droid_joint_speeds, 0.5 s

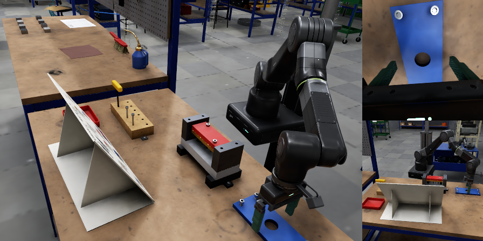R joints -62 60 51 0 69 -35, 430 560 37, 0 0 -100, 99 13 0, 110. Torso joints 457. Base. Camera 881 934 624, -35 -78 -51, -93 37 6

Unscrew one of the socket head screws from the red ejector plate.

[0.06, -0.32, 0.07, 0.00, 0.25, 1.45, 0.60, 0.000, 0.000, 0.000, 0.000]
